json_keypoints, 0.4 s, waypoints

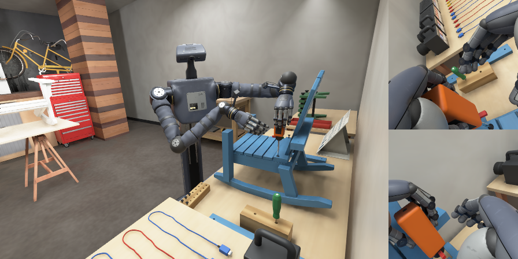R 513 188 388, 40 79 -45, 90 -43 6, 79, tips 15 0 125, 21 94 126, 4 94 126, -13 94 122, -28 93 107. L 552 244 394, 0 -1 -100, -63 77 -1, 36, tips 15 -20 124, 20 -71 125, 4 -72 125, -13 -69 122, -28 -68 109. Base. Camera 1236 -391 664, -91 29 -30, 33 94 -7
{"right": {"points": [464.3, 92.3, 442.3, 468.1, 208.9, 385.3, 557.5, 166.5, 390.8], "thumb": [14.6, -0.3, 124.7], "index": [20.7, 93.9, 125.8], "middle": [4.2, 93.9, 125.6], "ring": [-12.9, 94.2, 121.6], "little": [-27.6, 92.8, 107.4]}, "left": {"points": [552.3, 245.1, 514.2, 534.5, 265.8, 394.0, 570.2, 222.1, 394.5], "thumb": [15.0, -20.1, 124.3], "index": [20.1, -70.9, 125.3], "middle": [3.9, -72.2, 125.4], "ring": [-12.5, -69.3, 121.7], "little": [-27.6, -67.5, 109.1]}, "base": [0.0, 0.0, 0.000]}

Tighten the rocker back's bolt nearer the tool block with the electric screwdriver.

{"right": {"points": [465.1, 101.5, 439.8, 477.9, 219.5, 386.9, 563.3, 168.1, 386.8], "middle": [4.2, 94.0, 125.6], "ring": [-12.8, 94.3, 121.6], "little": [-27.6, 93.0, 107.4]}, "left": {"points": [552.1, 245.0, 514.4, 539.7, 259.8, 394.2, 565.2, 227.7, 394.6], "thumb": [5.4, -51.2, 113.4], "index": [20.3, -55.0, 121.4], "middle": [3.8, -60.7, 121.6], "ring": [-11.3, -63.8, 120.4], "little": [-27.7, -67.3, 109.1]}}
